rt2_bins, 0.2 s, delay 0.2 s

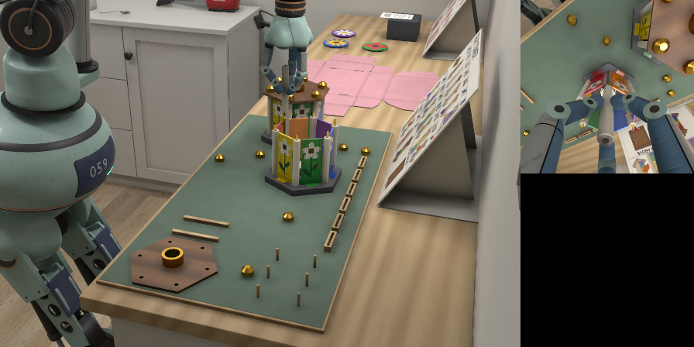R 435 153 196, -3 0 -100, 87 49 -3, 9, tips 0 -13 147, 11 6 146, -9 5 146. Base. Camera 767 -1017 634, -28 84 -46, 95 32 0

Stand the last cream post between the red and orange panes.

0 129 128 128 128 128 128 255 128 128 128 128 128 128 128 128 128 128 128 128
